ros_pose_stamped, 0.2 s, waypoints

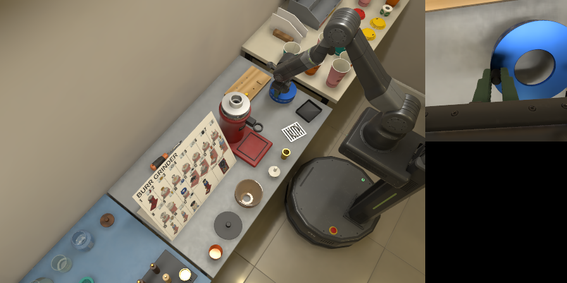R 559 1 79, 0 1 -100, -5 -100 -1, 13. Base. Camera 235 1036 1450, 27 -39 -88, -79 -61 3
pose: {position: {x: 0.5594, y: 0.0013, z: 0.0788}, orientation: {x: -1.000, y: 0.024, z: 0.002, w: 0.005}}
gripper: {position: 0.0135}
base: {forward: 0.0000, left: 0.0000, turn_left: 0.000}

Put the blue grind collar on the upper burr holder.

pose: {position: {x: 0.5631, y: 0.0215, z: 0.1337}, orientation: {x: -1.000, y: 0.020, z: 0.002, w: 0.001}}
gripper: {position: 0.0000}
base: {forward: 0.0000, left: -0.0002, turn_left: 0.000}
